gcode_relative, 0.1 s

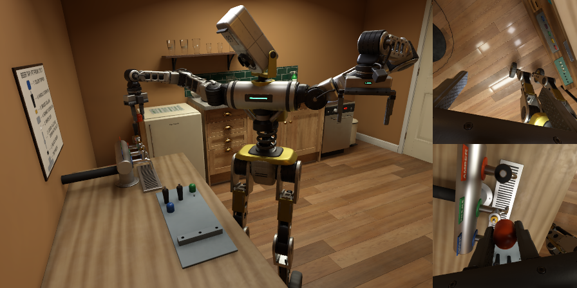R 156 -607 323, 1 1 -100, -95 32 0, 31. L 331 374 423, 0 0 -100, 0 -100 0, 110. Base. Camera 1198 307 641, -85 -40 -34, -41 91 -5

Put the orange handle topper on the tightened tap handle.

T1 G91 G1 X-9.9 Y-18.1 Z3.8 A-0.3 B0.0 C4.3 S20.5
